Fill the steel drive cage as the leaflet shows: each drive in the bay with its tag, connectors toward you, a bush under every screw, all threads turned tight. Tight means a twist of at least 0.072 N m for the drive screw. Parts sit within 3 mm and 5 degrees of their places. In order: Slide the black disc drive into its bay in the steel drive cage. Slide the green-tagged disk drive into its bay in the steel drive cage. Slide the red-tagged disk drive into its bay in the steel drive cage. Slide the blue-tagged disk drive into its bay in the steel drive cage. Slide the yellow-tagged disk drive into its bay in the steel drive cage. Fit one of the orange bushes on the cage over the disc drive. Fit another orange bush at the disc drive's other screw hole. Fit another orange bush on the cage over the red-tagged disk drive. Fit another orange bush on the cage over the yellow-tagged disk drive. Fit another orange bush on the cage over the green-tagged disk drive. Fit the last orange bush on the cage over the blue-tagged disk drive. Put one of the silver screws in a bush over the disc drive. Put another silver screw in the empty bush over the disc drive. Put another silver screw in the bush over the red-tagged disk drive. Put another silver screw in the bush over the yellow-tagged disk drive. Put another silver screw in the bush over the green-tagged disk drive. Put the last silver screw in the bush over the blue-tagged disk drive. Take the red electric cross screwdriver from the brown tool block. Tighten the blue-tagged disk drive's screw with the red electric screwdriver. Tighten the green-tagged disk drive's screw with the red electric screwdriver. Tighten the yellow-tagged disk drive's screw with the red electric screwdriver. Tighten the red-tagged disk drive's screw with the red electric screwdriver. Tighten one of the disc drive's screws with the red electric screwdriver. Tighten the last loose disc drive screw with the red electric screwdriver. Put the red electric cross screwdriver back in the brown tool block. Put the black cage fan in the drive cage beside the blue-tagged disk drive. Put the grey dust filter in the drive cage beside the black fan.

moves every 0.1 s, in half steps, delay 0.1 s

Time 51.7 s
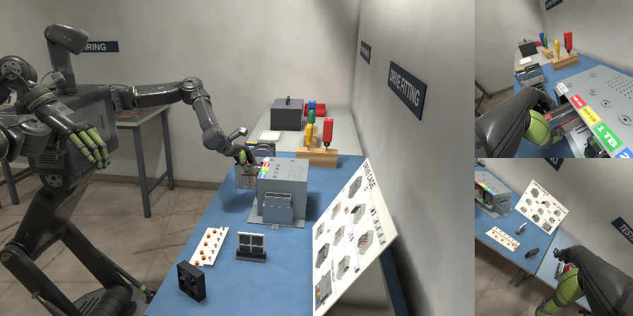C521 R407574445500600500598500478096t515488623i521606624m504606625r487607622l472604602e323562421 L506637567543590492470506405032t515477624i521430625m504429625r487429622l472427610e452567613

L421498519493492502500
L417498520493490502500
L429506509496490501500
L451518489497494501500
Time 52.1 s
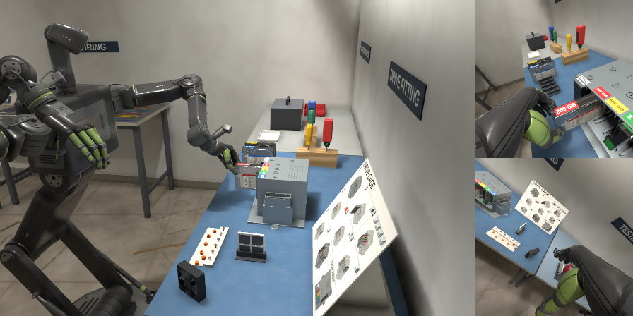C521 R406574445500600500598500478096t515488623i521606624m504606625r487607622l472604602e323562421 L492636571544589491475502403032t515477624i521430625m504429625r487429622l472427610e451566618

L480522474497498501500
L510514476
L533506484
L546502491
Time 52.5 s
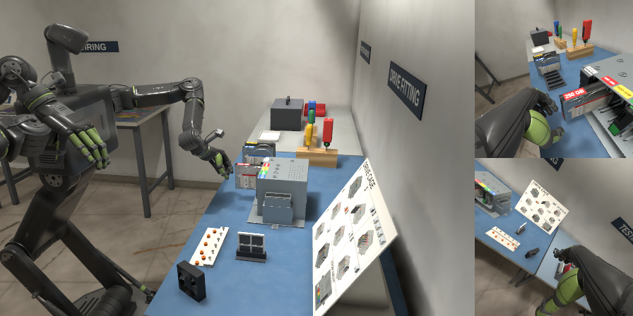C521 R407574445500600500598500478096t515488623i521606624m504606625r487607622l472604602e323562421 L487640566544589491478501402032t515477624i521430625m504429625r487429622l472427610e452569614

L555498489
L559498489500500500500
L559498489
L555498489
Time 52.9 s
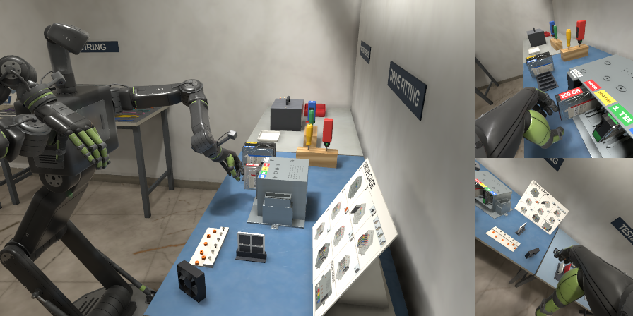C521 R406574445500600500598500478096t515488623i521606624m504606625r487607622l472604602e323562421 L499641564543590491478501402032t515477624i521430625m504429625r487429622l472427610e453570609

L546498491
L534498495
L524498498
L518498498i500499501
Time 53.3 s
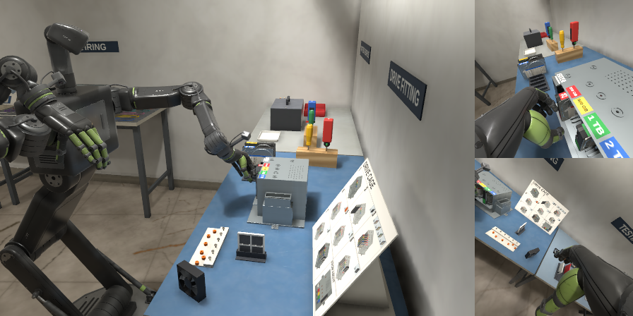C521 R407574445500600500598500478096t515488623i521606624m504606625r487607622l472604602e323562421 L509641561543590491478501402032t515477624i521430625m504429625r487429622l472427610e453571604

L511498500
hold
hold
hold
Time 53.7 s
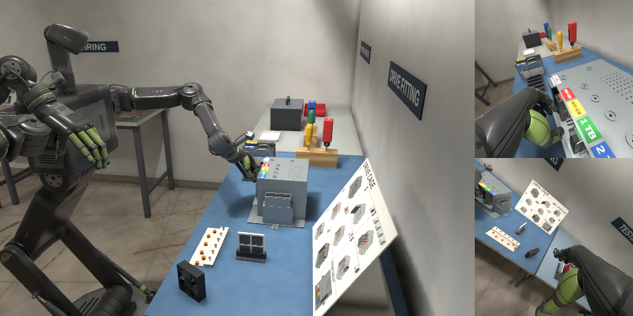C521 R406574445500600500598500478096t515488623i521606624m504606625r487607622l472604602e323562421 L511641561543590491478501402032t515477624i520430626m504429625r487429622l472427610e453572603

L485494505
L470488513t500501501i501497500
L463482538i501499499
L467478565500502500500t500501500i500500499
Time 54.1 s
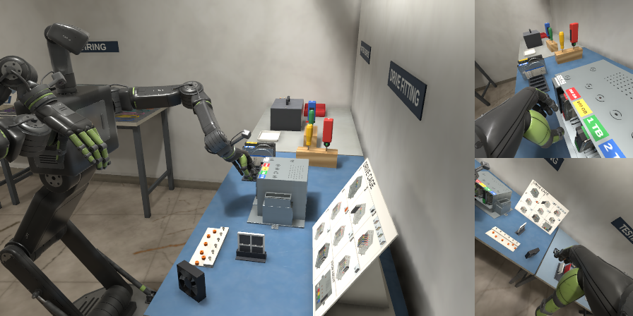C521 R407574445500600500598500478096t515488623i521606624m504606625r487607622l472604602e323562421 L508639562544590491478501402034t515478624i521429626m504429625r487429622l472427610e453570605

L484478588
L500482604500502500500
L508482609
L509482607502502501500
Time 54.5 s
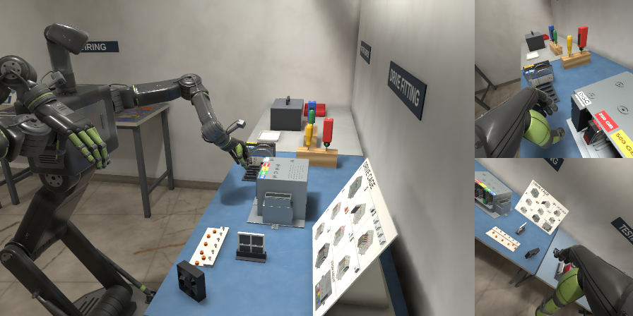C521 R406574445500600500598500478096t515488623i521606624m504606625r487607622l472604602e323562421 L505635582544589490477501403034t515478624i521429625m504429625r487429622l472427610e450566623

L509482607502504501500
L507482606
L507480608501502498500e452486576
L507482606503502499500
